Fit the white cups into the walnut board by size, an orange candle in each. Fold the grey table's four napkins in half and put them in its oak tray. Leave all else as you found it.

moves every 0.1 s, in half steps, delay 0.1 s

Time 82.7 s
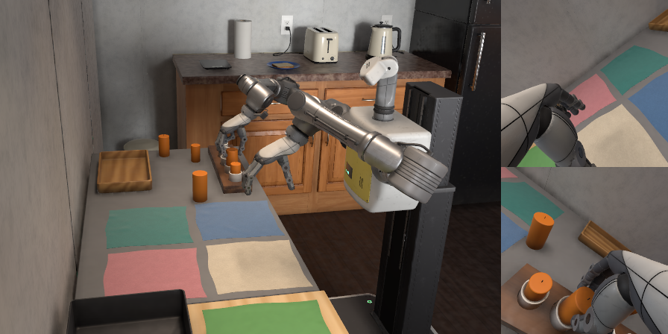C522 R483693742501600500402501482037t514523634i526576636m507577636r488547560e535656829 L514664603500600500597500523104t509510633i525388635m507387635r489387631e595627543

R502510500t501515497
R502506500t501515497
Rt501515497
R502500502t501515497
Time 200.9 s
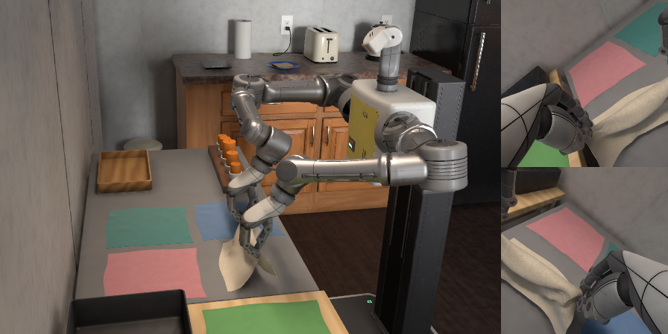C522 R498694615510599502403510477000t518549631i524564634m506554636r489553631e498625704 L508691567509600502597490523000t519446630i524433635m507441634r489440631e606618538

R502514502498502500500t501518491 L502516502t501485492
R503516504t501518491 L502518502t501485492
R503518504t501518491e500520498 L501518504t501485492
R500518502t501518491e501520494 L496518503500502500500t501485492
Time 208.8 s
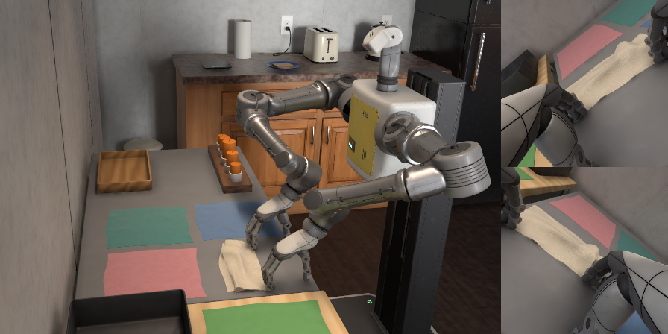C522 R518715617504600501403505477081t511503634i525599636m507601635r488599631e502637696 L529715571505600501597495522080t511497634i525401636m506400635r489401632e616620537

R524500508m499493500 L522500506
R524500508 L522500506
R522500508 L520500507
R522500506m500496500 L520498508
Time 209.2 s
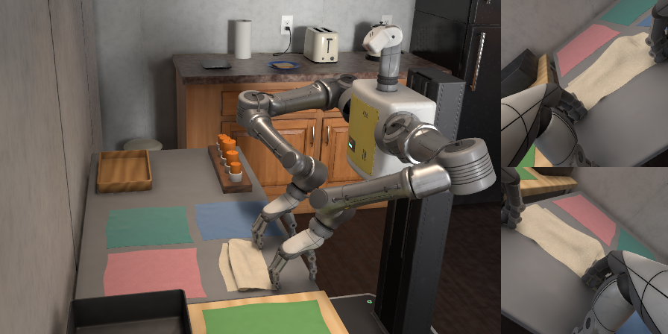C522 R522715618505600501403505477079t511503634i525599636m506597635r488599631e502637695 L533715572505600501597495522080t511497634i525401636m506402635r489401632e619618538

R522500506 L520498507
R520500507 L517500505
R515500505m500497500 L513500506
R509500504 L509500504m500501500
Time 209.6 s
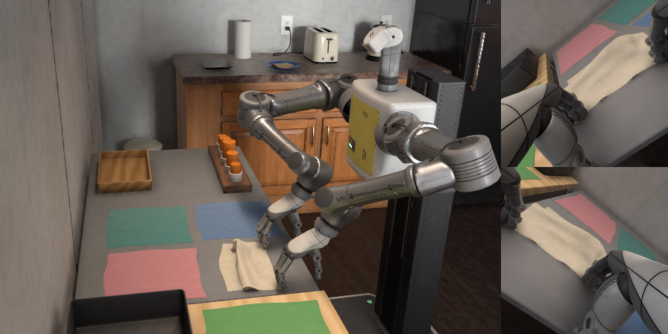C522 R526715619505600501403505477079t511503634i525599636m506597635r488599631e503637694 L536715572505600501597495522079t511497634i525401636m506403635r489401632e621617538

R507500505m501498500 L507500503m500501500
Lm501500500
R505500503 Lm500501500
Rm500498501 Lm500501500
hold
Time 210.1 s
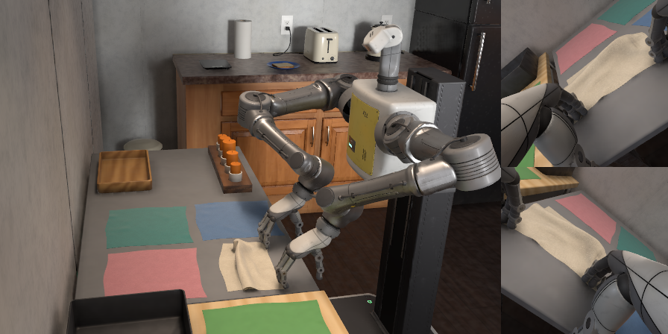C522 R527715619505600501403505477080t511503634i525599636m507598635r488599631e503637693 L537715573505600501597495522080t511497634i525401636m507401635r489401632e622616539

L503498504
R502496502m500498500 L503494504
R503490504 L500490502
R503486504m500499500 L500486502
R500486502m500502500 L500486502m500499500
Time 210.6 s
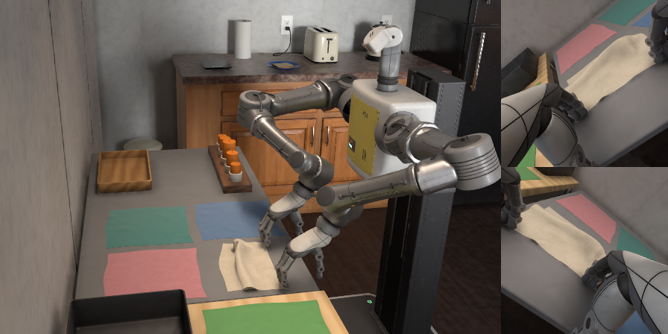C522 R527714619505600501403505477079t511503634i525599636m507596636r488599631e503636693 L537714573505600501597494522079t511497634i525401636m507402635r489401632e622616539

R494492501 L496490501
R488496500 L488496500
R481498497 L481498497
R479498496 L477498496
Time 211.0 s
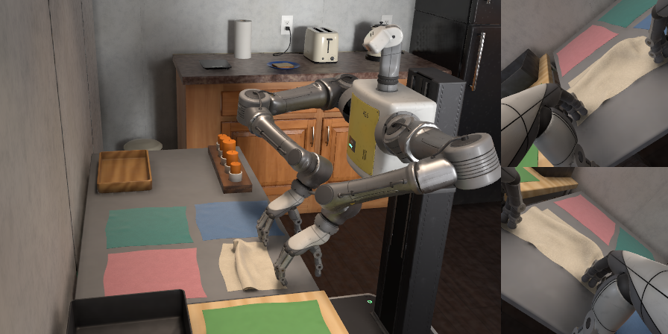C522 R526713619505600501403506477080t511503634i525599636m507598636r488599631e503635694 L536712573506600501597494522080t511497634i525401636m507402635r489401632e622616539

R481498497 L479498498
R486498499 L486498499
R492502501 L494500501
R498504502 L498502502
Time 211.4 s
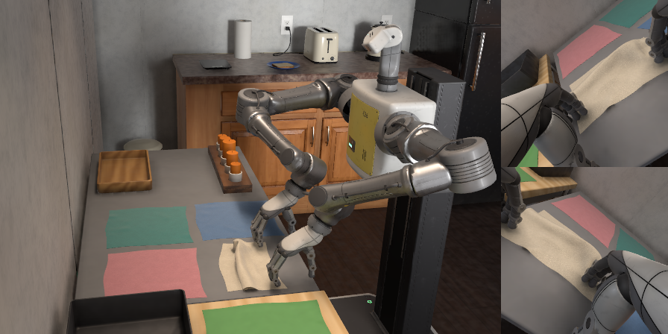C522 R521713618506600502403506477080t511503634i525599636m507598636r488599631e502635695 L531713571506600501597494522080t511497634i525401636m507402635r489401632e619618538

R502506502 L500506502
R502508502 L500508502
R500508502 L500508502
R500506502 L503506504
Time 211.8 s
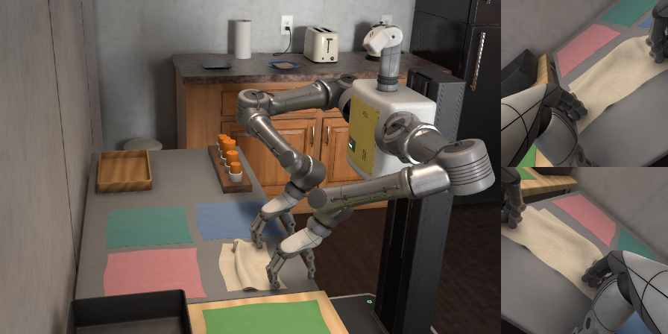C522 R521714618506600501403506477080t511503634i525599636m507598636r488599631e502636695 L531714571506600501597494522080t511497634i525401636m507402635r489401632e618619538

R502502502
R507502503 L505500503
R507502503m500501500 L507500503
R509502504 L509500504
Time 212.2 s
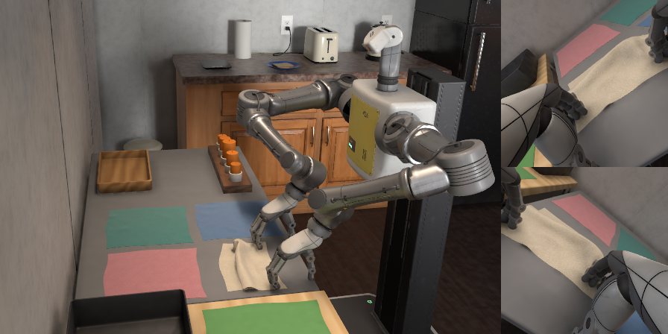C522 R521715618505600501403505477080t511503634i525599636m507599635r488599631e502636695 L531715572505600501597495522080t511497634i525401636m506400635r489401632e618619538

R513502506 L513500504
R515500505 L515500505
R519500505 L518500507m500503501
R522500506m499496501 L520500507m500504501
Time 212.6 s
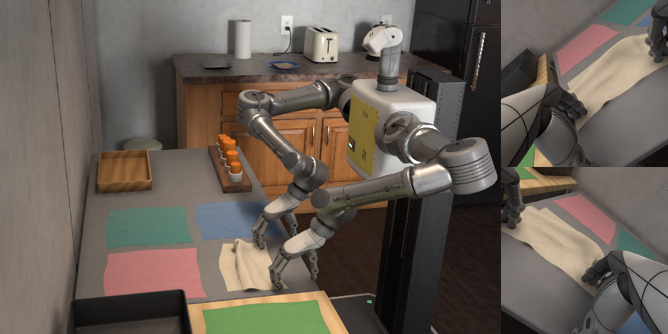C522 R523715618505600501403505477082t511503634i525599636m507602635r488599631e502636694 L533715572505600501597495522081t511497634i525401636m507399635r489401632e620618538

R522500508m499495501 L522500506m500505501
R522502508m500494501 L523500506m500507500
R524502508m500493501 L522500508
R526502507m500492500e503512495 L522500508m500506500
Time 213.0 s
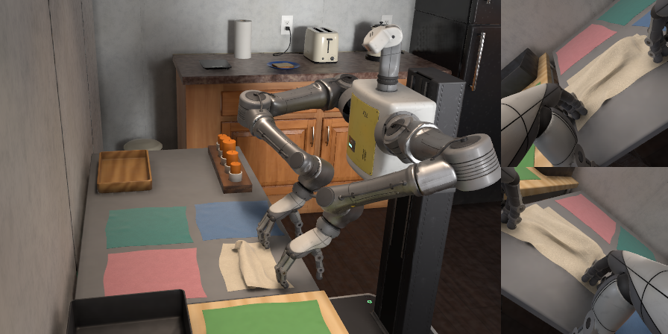C522 R527715619504600501403505477082t511503634i525599636m506603635r488599631e503636693 L538715573505600501597495522080t511497634i525401636m507401636r489401632e622616539

R526502507m500491500 L523500506
R526502507 L523500506
R526502507m500492500 L522500508
R526500507 L522500508
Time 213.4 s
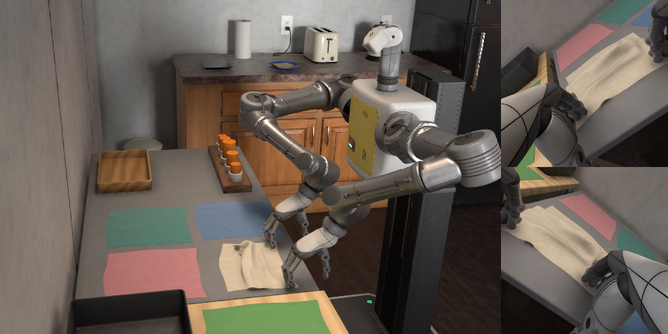C522 R531715620504600501403505477080t511503634i525599636m506599635r488599631e504637692 L542715574505600501597495522079t511497634i525401636m507402635r489401632e624614539

R524500508 L522500508m500502500
R524500508 L524500508
R524500508m500497500 L523500506
R524500508 L523500506
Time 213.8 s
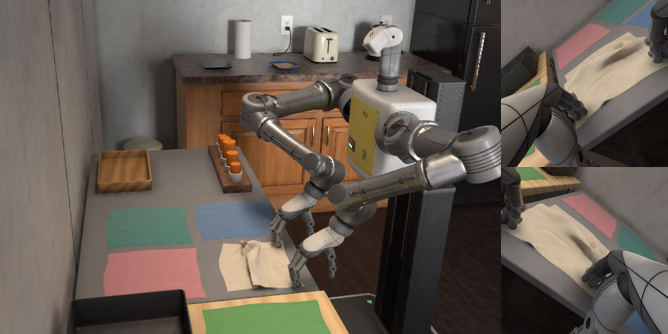C522 R536715621505600501403505477079t511503634i525599636m506596635r488599631e505637690 L546715575505600501597495522080t511497634i525401636m507402635r489401632e627612540

R524500508m500498500 L522500508
R524500508m500499500 L522500508m500502500
R524500508 L522500506
R522500506 L520500507
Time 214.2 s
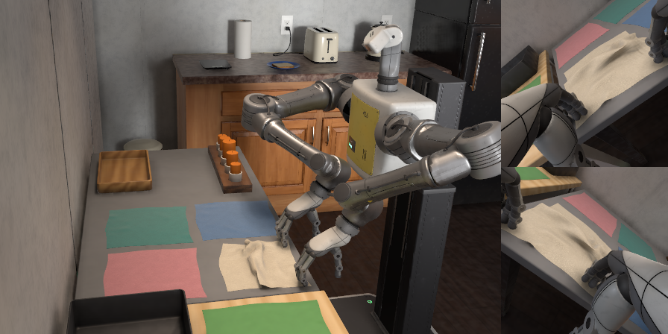C522 R540715622505600501403505477080t511503634i525599636m506597635r488599631e507637688 L550715576505600501597495522080t511497634i525401636m507402635r489401632e629610541

R517500505m500498501 L518500507
R515500505m500499501 L515500505m499502500
R515502505 L513500504
R513502506 L511500504
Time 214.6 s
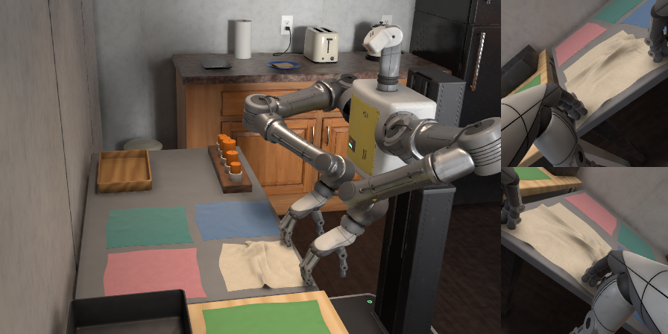C522 R543715623505600501403505477081t511503634i525599636m506601636r488599631e508638687 L553715577505600501597495522080t511497634i525401636m506401635r489401632e631608542

R511502504m500494500 Lm500502500
R509502502m500492500 L505500503
hold
Rm500492500 Lm500503500
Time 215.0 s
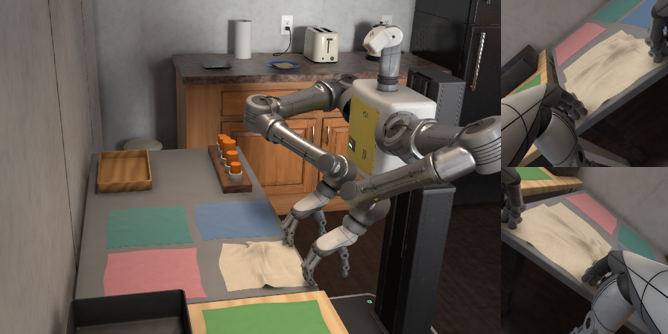C522 R544715623504600501403505477082t511503634i525599636m506602635r488599631e508638686 L554715577505600501597495522080t511497634i525401636m506400635r489401632e631608542

Rm500492500
hold
Rm500493500 Lm500504500
Li500501500
R503500504t500497500i500503500m500498501r500504500 L502498502t500503500i500497500m501500501r500496500
R503496504t499493500i500508500m501504501r500508500 L502494502t499506500i500493500m501495501r500493500
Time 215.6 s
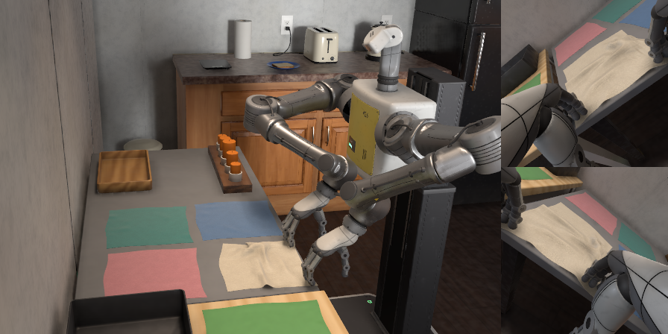C522 R544715623505600501403505477080t511503634i525599636m506598635r488599631e508638686 L555715577505600501597495522080t511497634i525401636m506401635r489401632e631608542

R503490504t499491499i500511499m500509501r500510500 L500488502t499509500i500490500m501490501r500490499
R500482502499500496500t499490499i500506500m500514500r500509500 L500480502t499510499i500491500m500486500r500490499
R498474502i500506499r500507500e495478505 L498472502500500498500i500494499m499491499
R496466503502500498500 L494462501
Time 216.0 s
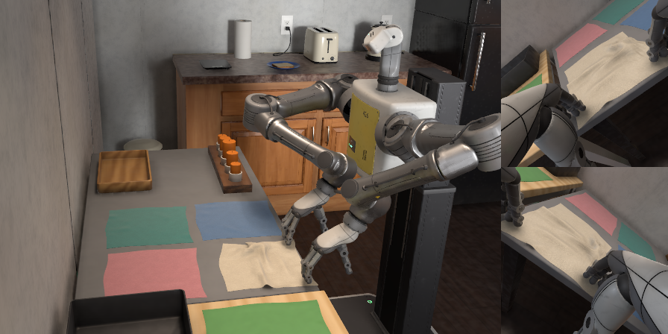C522 R544712623506600501403507477102t509492633i525610635m507609636r488611632e508637687 L555712577506600501597494522103t509508634i525389635m507389636r489389631e633606543

R492462500502500498500i500502500e497458505 L486460499502500498500e507490507
R475470497501500496500 L467470496501498496500e495510493
R456478494 L448484493
R444490492499500496500 L435494492502500498500
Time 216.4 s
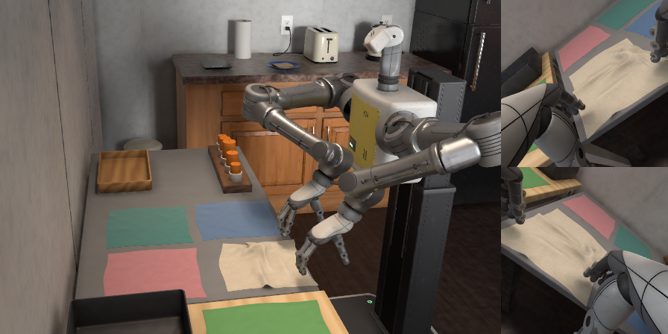C522 R541706623508600502403509477104t509490633i525611635m507612636r488613632e506630689 L550705576508600502597492523104t509510633i525387635m506387635r489387631e634605544

R442496493499500496500 L435498490502500498500
R444498494 L437498489500500498500
R446498494502500498500 L439498491500500498500
R444498492 L437498491
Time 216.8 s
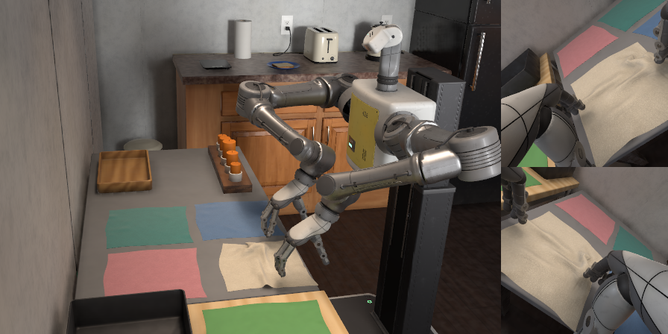C522 R530705621511599502403511477104t509490633i525610636m507612636r488614632e502629695 L538705574510599503597489523104t509510633i525387635m506387635r489387631e624612540

R444498492500500498500 L437498491500500498500
R444498492500500498500 L437498491500500498500
R444500492499500496500 L437498491500500498500
R446502492 L437498491
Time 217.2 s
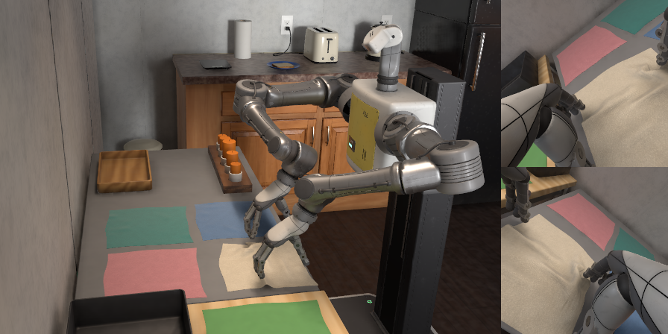C522 R516705619513599504404514477104t509490633i525610636m507612636r488614632e500629699 L523705571513599503596487523104t509510633i525387635m506387635r489387631e614619537

R448504493500500498500 L439502491500500500500
R463516497 L456514494
R479528498 L473528497500500500500
R494532499 L488532500
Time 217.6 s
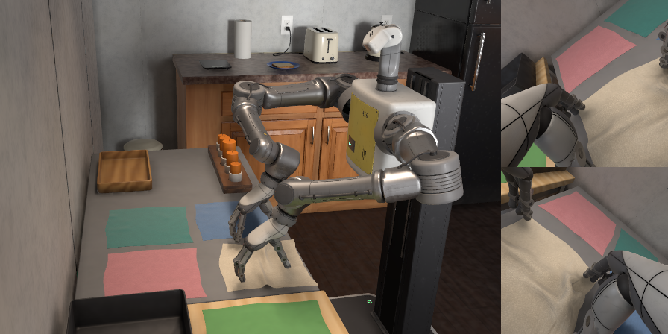C522 R507708617515599504404515477104t509490633i525610636m507612636r488614632e498630702 L511708569514599504596486523104t509510633i525387635m506387635r489387631e604625537

R500528502 L496530501
R501520504 L502520502
R501512504 L502512502
hold
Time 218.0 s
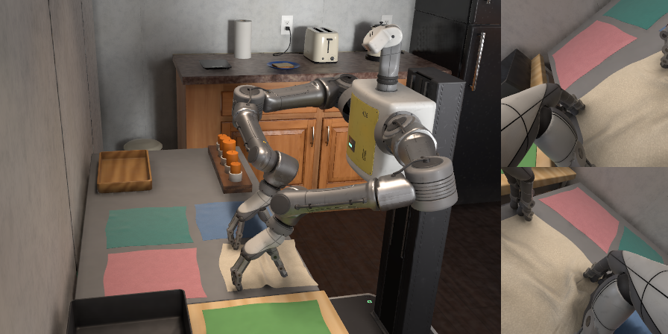C522 R506713617514599504404515477104t509490633i525610636m507612635r488614632e499634701 L510713569514599504596486523104t509510633i525387635m506387635r489387631e601629537

L500504502
Rm499501500 Lm501500501
Lm501500501
hold
R498504502
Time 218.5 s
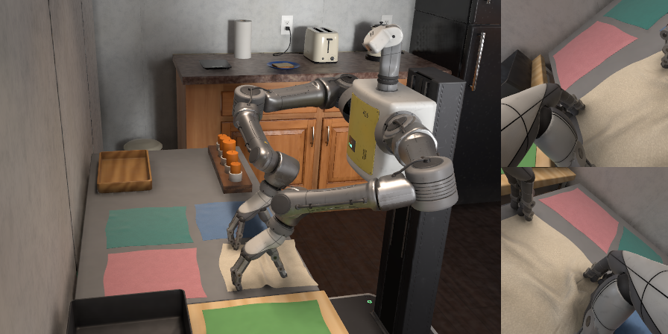C522 R506713617513599503404514477104t509490633i525610636m507612635r488614632e499634701 L510713569513599503596487523104t509510633i525387635m506388635r489387631e601629537

Rm499502501
R494504501 L500502502
R492504500 L498502500m501499500
R487504498m500505500 L496502501
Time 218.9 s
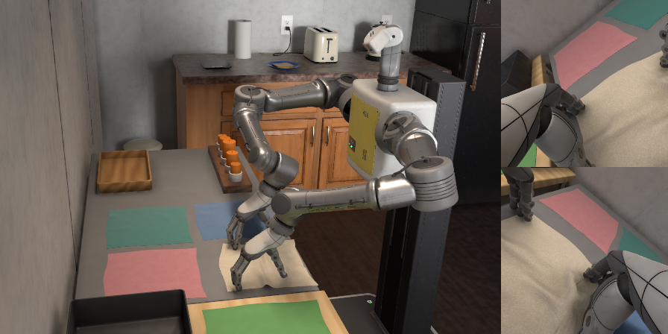C522 R505713616513599503404514477104t509490633i525610636m506609636r488614632e499634701 L510713569513599503596487523104t509510633i525387635m507388635r489387631e601629537

R486504499m500507500 L496502501m500497500
R482504499m500510499 L494502499
R481504497m500512499 L494502499m500495500
R481504497m500513499 L494502499m500493500
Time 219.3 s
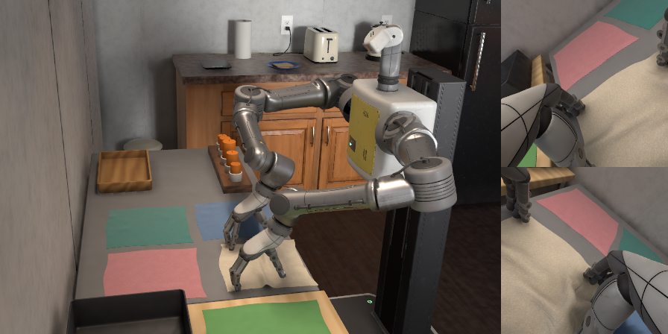C522 R503713616513599504404514477103t509490633i525610636m506606636r488614632e499634701 L509713568513599503596487523104t509510633i525387635m507392636r489387631e600629537

R479504496m501514498e499518504 L493502497
R479504496m501515498e499520504 L493504497m499491499
R481504497m501515498e500510500 L493504497m499491499
R481504497 L496504499m499491499
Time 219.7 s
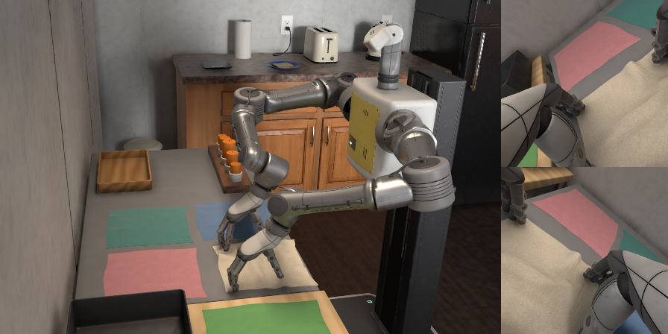C522 R499713614514599504404514477104t509490633i525610636m506611635r488614632e499636701 L508713568513599503596487523104t509510633i525387635m507391636r489387631e599629537

R479504496 L493502497m499489499
R479504496 L491502498m499489499
R483504497 L493504497m499489499
R486506499 L496504499
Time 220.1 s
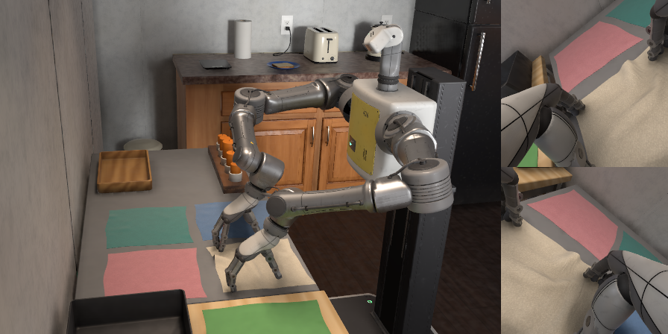C522 R495713613513599504404514477104t509490633i525610636m506614635r488614632e499636701 L506713567513599503596487523104t509510633i525387635m507389636r489387631e599630537

R487506498m501509499 L496504499
R492504500 L496504499m499489498
R494504501499500496500
hold
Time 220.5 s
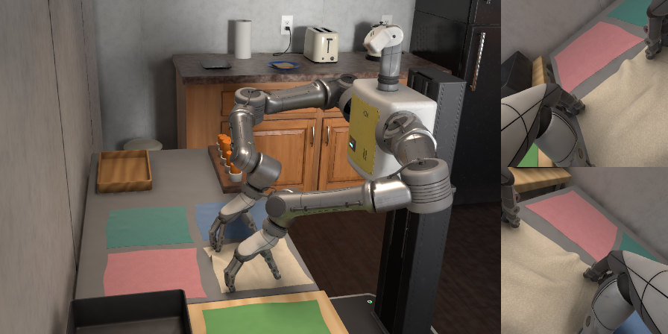C522 R493713613513599503404514477104t509490633i525610636m506614635r488614632e499636700 L506713567513599503596487523104t509510633i525387635m507387635r489387631e598630537

Rm501508498
hold
Lm499493499
Rt501504501i500501500m500502500r500498500 Lt501496501i500502501m499499500r500503500
Rt501508501i500497500m500495501r500494500 L498500500t501493501i500505501m500506501r500506500
R498500502t502510501i500493500m500491501r500491500 L500498500t502490500i500508500m500510500r500509500
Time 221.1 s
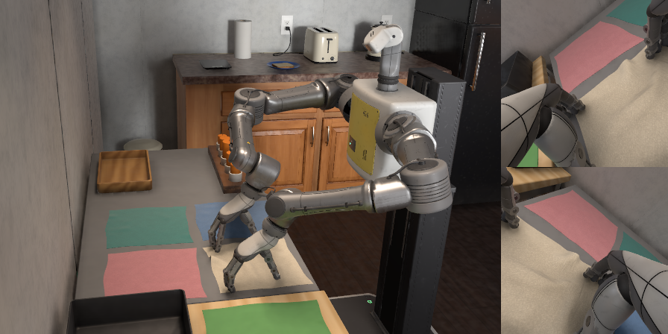C522 R493713613514599503404514477104t509492634i525611635m506613635r488612632e499636701 L506713567513599503596487523104t509508634i525389635m507386635r489389631e598630537

R500498502500500498500t502510500i500491500m500488501r500490500 L500494502500500498500t502490500i500510500m500512500r500510500
R505492503500500500500t502510500i500490500m500487501r500490500 L503490504t502490500i500510500m500513501r500511500
R507486503t502510500i500490500m500488500r500490500 L505484503t502490500i500510500m500511500r500511500
R505482503500500502500t501505500i500490500m500490500r500490500 L505480503498500502500t501496500i500510500m500510500r500506500
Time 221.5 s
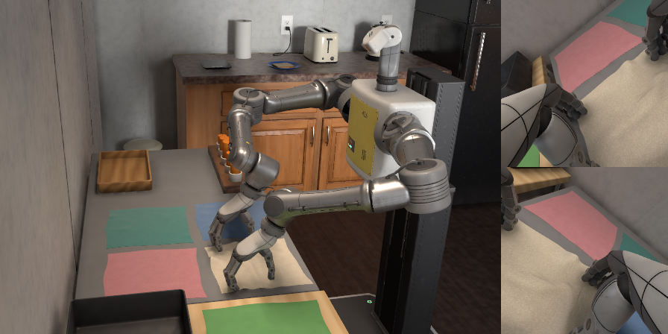C522 R492713613514599503404514477082t511504634i525600636m507602636r488601632e499636701 L505713566513599503596486523081t511496634i525400636m507398635r489400631e598630537

R505484505499500504500t501505500i500497500m500495500r500496500 L507482505499500504500t501496500i500503500m500505500r500505500
R507486507499500506500i500497500m500495500r500496500 L509486504499500504500t500497500i500503500m500505500
R509490506499500506500t500503500m500499500 L511492506499502506500t500493500i500503500m500501500
R512494508497500507500t500511499i500493499m500497499 L512494508499502506500t500499500i500501500m500501500
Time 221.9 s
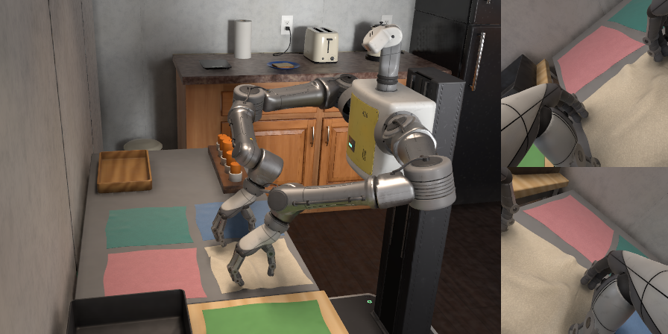C522 R493710613510599503403511477065t512511634i525592636m507592636r488592632e498633701 L506709567511599502597489523065t512489634i525408636m507408635r489409631e600628537

R512498508497500507500t500500499i500499500m500498500 L514496508499500506500t500498500i500501500m500501500
R512498510499500506500t500498500 L514498508497498507500t500502500
R512498508499500506500 L514498508497500507500
R512498508499500506500 L514498508499500506500m500501500
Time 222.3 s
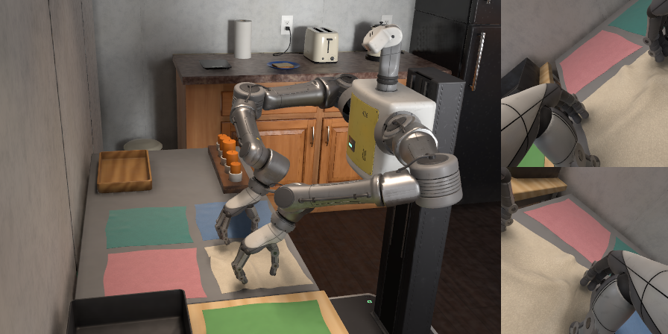C522 R495710615506600501403506477061t512513634i525590636m506590635r488591632e498632701 L509709568506600501597494523062t512488634i525410636m507409635r489409631e604627537

R514500508499500506500 L514500508499500506500
R512502508499500506500 L513504506499500506500
R509508506499500504500 L509508506
R507514505 L507512503498500502500
